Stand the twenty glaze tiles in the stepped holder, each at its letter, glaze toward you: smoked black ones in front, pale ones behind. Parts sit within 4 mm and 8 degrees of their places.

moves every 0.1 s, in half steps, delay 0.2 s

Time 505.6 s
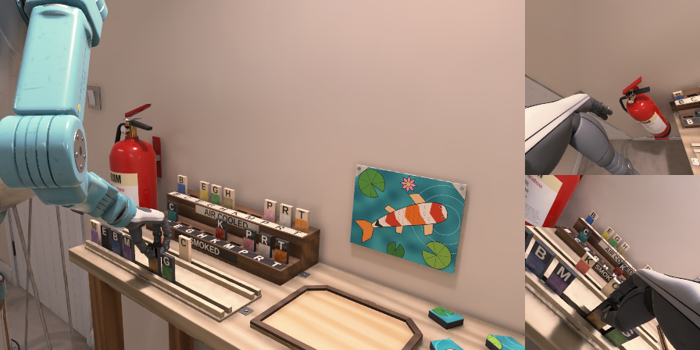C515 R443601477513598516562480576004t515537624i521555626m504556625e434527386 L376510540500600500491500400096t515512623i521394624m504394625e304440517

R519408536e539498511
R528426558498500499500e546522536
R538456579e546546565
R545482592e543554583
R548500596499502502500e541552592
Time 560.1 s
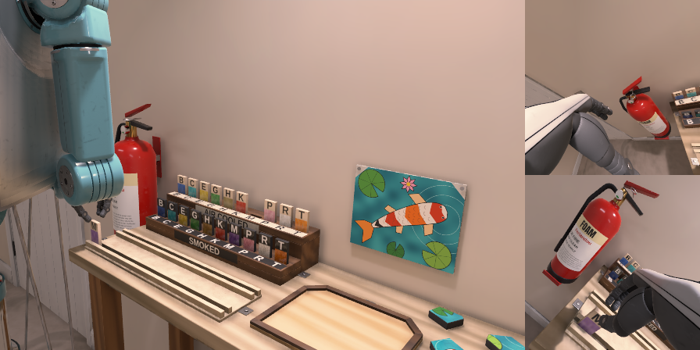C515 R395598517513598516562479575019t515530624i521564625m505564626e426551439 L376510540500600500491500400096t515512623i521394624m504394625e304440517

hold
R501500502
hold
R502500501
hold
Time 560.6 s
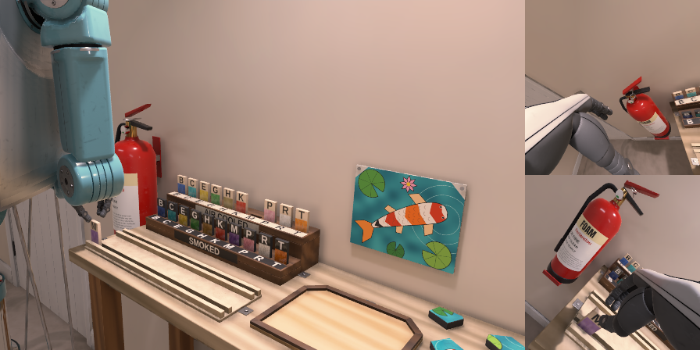C515 R395598517513598516562479575019t515530624i521564625m505564626e426551439 L376510540500600500491500400096t515512623i521394624m504394625e304440517

hold
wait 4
R500520500t500504500i500497500m500495499
R500538500500498500500i500496500m500494499
R500542500t500504500i500496500
R500534500t500504500i500496500m500495500
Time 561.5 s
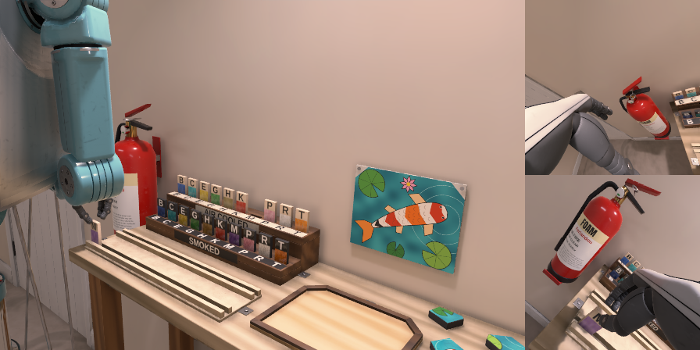C515 R395602517513598516562479576013t515532624i521562625m505560625e426551439 L376510540500600500491500400096t515512623i521394624m504394625e304440517

R500520500i500496500
R500506500t500504500i500496500m500496500
Rt500499500i500496500m500501500
Rt500501500i500499500m500499500
Rt500508497i500497498m500497498
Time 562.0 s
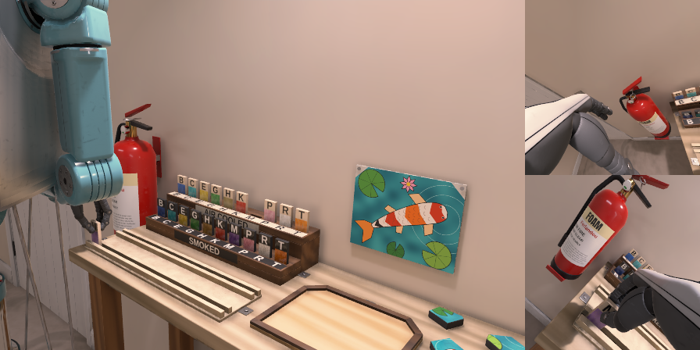C515 R395606517513598516562479576007t515535625i521557626m505557626e425551440 L376510540500600500491500400096t515512623i521394624m504394625e304440517

R500496500t501515495i500493497m500495498
R500476500t502518494i499490496m500494497
R502448501t502516494
R506420500e515500498
R516400500e520500502
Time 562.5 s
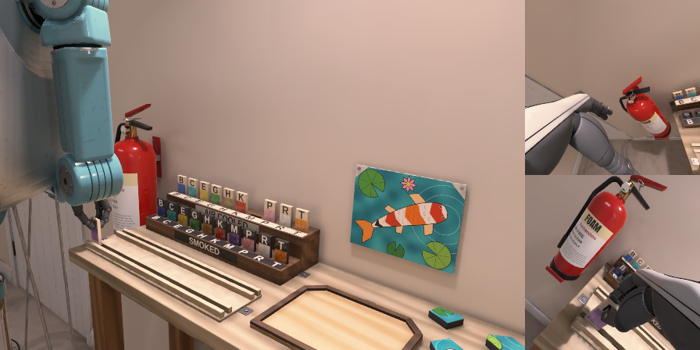C515 R395601517513598516562479576004t515537624i520556625m504556625e426551439 L376510540500600500491500400096t515512623i521394624m504394625e304440517

R538400504i500490496e531498502
R562414507e542496499
R587444508e562492494
R604472508500502500500e576486488
R612486508e583478484
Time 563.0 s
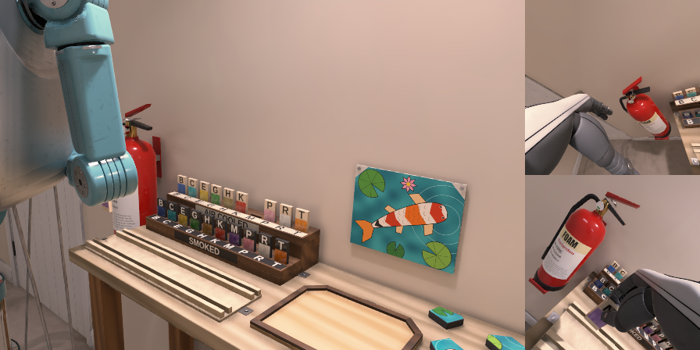C515 R405580518513598516562480576004t516537624i521556625m504556625e432551439 L376510540500600500491500400096t515512623i521394624m504394625e304440517

R614490509e584472482
R614490509e584468482
R614490509498500499500
R612490508
R614490509
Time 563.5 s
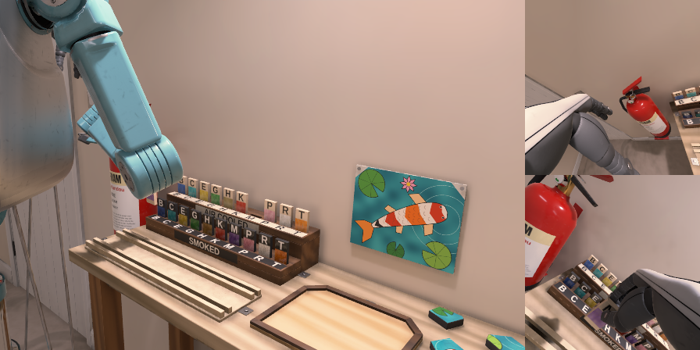C515 R437576520513598515562480576004t516537624i521556625m504556625e458543434 L376510540500600500491500400096t515512623i521394624m504394625e304440517

R614490509e573446483
R614490509500502500500e571442484
R614490509
R612490508
R612488508500500500500
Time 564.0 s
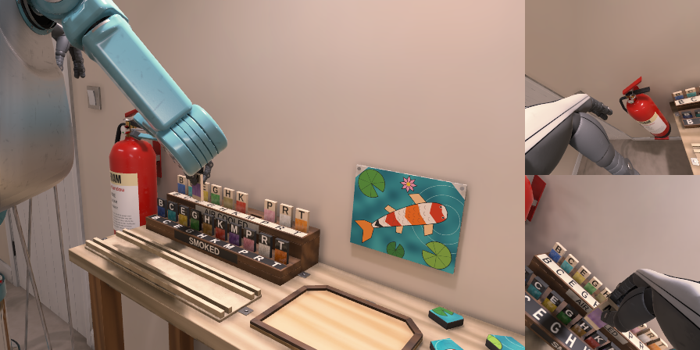C515 R467573523512598514563481576004t516537624i521556625m504556625e476529430 L376510540500600500491500400096t515512623i521394624m504394625e304440517

R612492508
R607508509e534454499
R595528508
R563548505
R531558502
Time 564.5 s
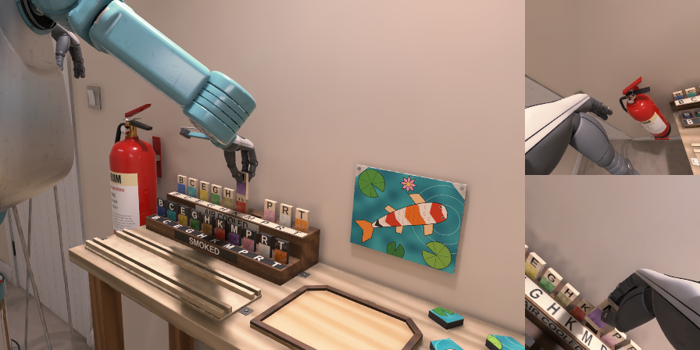C515 R495575525512598514563481576004t516537624i521556625m504556625e486517428 L376510540500600500491500400096t515512623i521394624m504394625e304440517

R508540500500500500500t501515495
hold
hold
hold
hold
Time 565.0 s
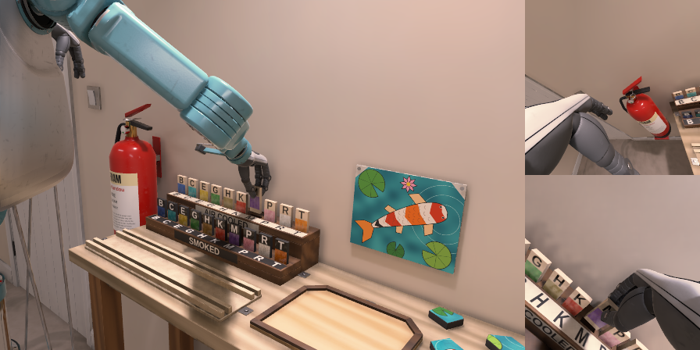C515 R499583525512598514563482576004t515537624i521556625m504556625e483520429 L376510540500600500491500400096t515512623i521394624m504394625e304440517

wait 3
R500504500500498500500
R498508499500496500500
R498510499501494498500
R500512500501494498500
R500512500
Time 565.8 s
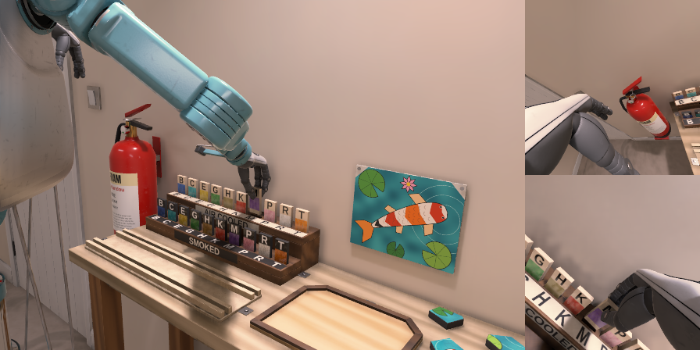C515 R499584525512598515561481577004t515537624i521556625m504556625e483520429 L376510540500600500491500400096t515512623i521394624m504394625e304440517

R500512500
R498512499
R500512500
R500510500
R500510500
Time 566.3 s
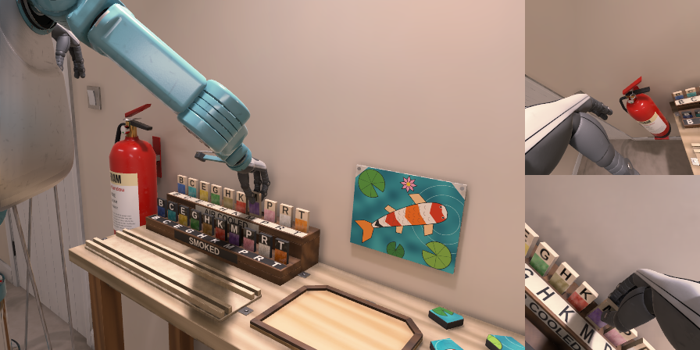C515 R499587525512598515559481578004t515537624i521556625m504556625e482522429 L376510540500600500491500400096t515512623i521394624m504394625e304440517

R500512500
R500512500
R500508500
R500504500
hold
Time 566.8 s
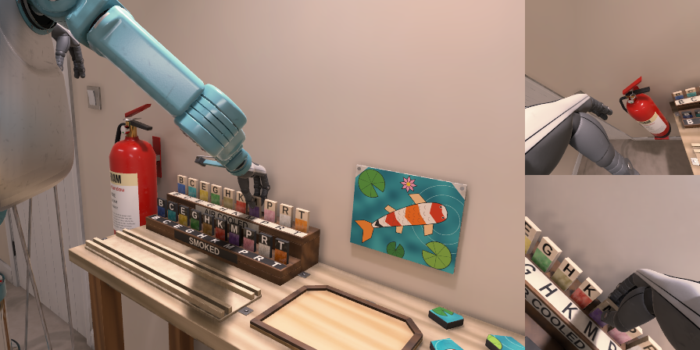C515 R499590525512598515560481578004t515537624i521556625m504556625e481523430 L376510540500600500491500400096t515512623i521394624m504394625e304440517

hold
R499502498t500511497i500493498m500496499
Rt500503499i500498499m500499499
Rt500499500i500501500m500501500
R501500498t500499500i500501500m500501500
R500484500t500498500i500502500m500502500
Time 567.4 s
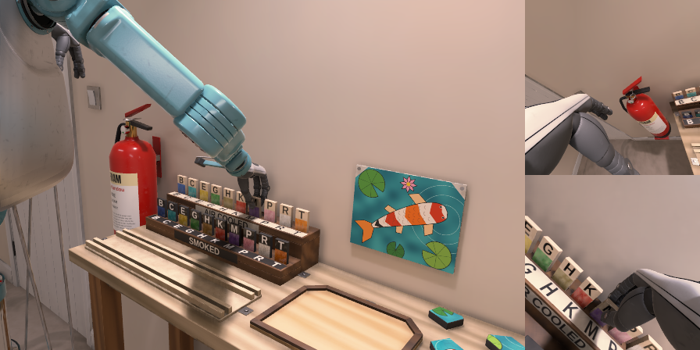C515 R499590525512598515559481578005t515536624i521557625m504556625e481523429 L376510540500600500491500400096t515512623i521394624m504394625e304440517

R500462500t500498500i500502500m500502500
R497434495t500494500i500506500m500507500e532456490
R494418484t500494500i500506500m500507500
R484420462500502500500
R472434438
